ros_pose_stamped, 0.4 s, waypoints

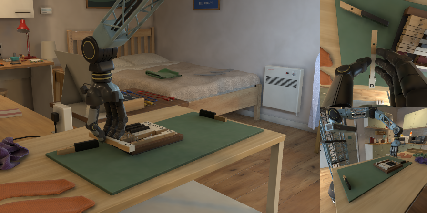R 813 252 92, -1 -4 -100, -23 -97 4, 8, tips 0 -18 176, 30 14 178, 0 14 178, -30 14 179. Camera 144 1132 473, 46 -85 -26, -88 -47 0
pose: {position: {x: 0.8126, y: 0.2524, z: 0.0916}, orientation: {x: 0.993, y: -0.115, z: 0.000, w: 0.022}}
gripper: {position: 0.0084}
thumb: {thumb_x: 0.0000, thumb_y: -0.0178, thumb_z: 0.1757}
index: {index_x: 0.0303, index_y: 0.0137, index_z: 0.1782}
middle: {middle_x: 0.0000, middle_y: 0.0140, middle_z: 0.1776}
ring: {ring_x: -0.0303, ring_y: 0.0137, ring_z: 0.1785}

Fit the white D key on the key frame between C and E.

pose: {position: {x: 0.7958, y: 0.1945, z: 0.0986}, orientation: {x: 0.991, y: 0.136, z: 0.008, w: 0.002}}
gripper: {position: 0.0000}
thumb: {thumb_x: 0.0000, thumb_y: -0.0076, thumb_z: 0.1714}
index: {index_x: 0.0303, index_y: 0.0084, index_z: 0.1764}
middle: {middle_x: 0.0000, middle_y: 0.0100, middle_z: 0.1760}
ring: {ring_x: -0.0303, ring_y: 0.0077, ring_z: 0.1765}
